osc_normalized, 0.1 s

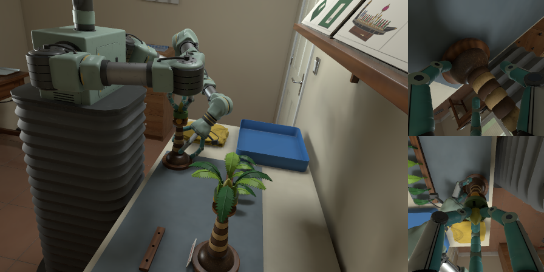R 334 116 263, 0 1 -100, -85 53 1, 18, tips 0 -18 146, 14 9 146, -15 8 146. L 352 126 74, -55 -32 -77, 10 -94 32, 99, tips 0 58 146, 50 -29 146, -49 -29 147. Base. Camera 571 -909 648, -12 89 -43, 98 18 10

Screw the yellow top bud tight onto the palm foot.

[-0.005, 0.001, -0.002, 0.004, 0.003, -0.310, 0.95, 0.000, 0.000, 0.000, 0.000, 0.000, 0.000, 0.000, 0.000, 0.000, 0.000, 0.000, 0.000, 0.000, 0.000, 0.000, -0.53, 0.000, 0.000, 0.000, 0.000, 0.000, 0.000, 0.000, 0.000, 0.000, 0.000, 0.000, 0.000]
